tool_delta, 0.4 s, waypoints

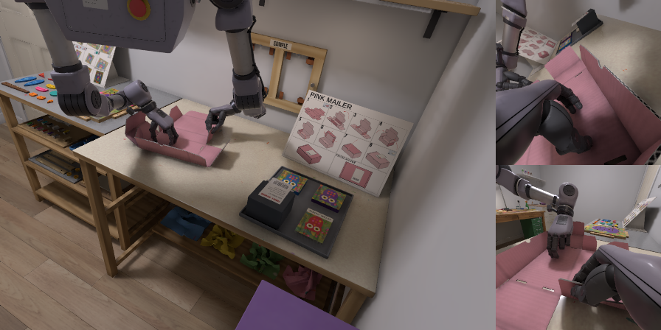R -86 619 1139, -27 83 -48, -94 -11 33, 0, tips 14 39 124, 21 50 126, 5 52 125, -11 40 60, -27 38 55. L -279 659 1070, 0 100 0, -98 0 20, 52, tips 15 -14 124, 24 -81 125, 5 -80 125, -11 -40 67, -27 -38 60. Base. Camera 676, 7 56 82, 99 -12 0

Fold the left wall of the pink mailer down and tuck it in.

R520498502502467497500t506533482i498480491m500484489r500501496l500501497 L502500512498500500502t499499500i500499501m500495501r500500500l500500500 B500500500
